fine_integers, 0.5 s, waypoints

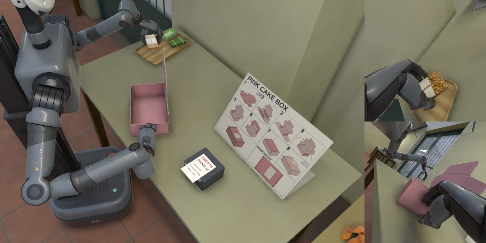R 372 -206 48, 14 60 -79, 18 77 62, 29, tips 17 24 123, 26 70 124, 6 70 125, -15 71 121. L 475 360 112, 0 0 -100, -100 -4 0, 54, tips 17 -9 124, 27 -80 125, 6 -80 125, -15 -79 121. Base. Camera 366 -1006 1107, 12 62 -77, 98 -19 0
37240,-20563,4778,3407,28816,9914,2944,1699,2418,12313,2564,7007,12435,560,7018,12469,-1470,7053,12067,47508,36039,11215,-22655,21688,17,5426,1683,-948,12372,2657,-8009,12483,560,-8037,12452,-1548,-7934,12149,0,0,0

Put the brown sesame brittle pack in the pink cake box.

37210,-20548,4799,3406,28814,9912,2947,1707,2391,12316,2556,7029,12439,560,7039,12476,-1512,7070,12071,46158,29732,15598,-15540,27248,-30,3975,1664,-1469,12363,2665,-7794,12468,560,-7959,12442,-1545,-7804,12138,1,0,1
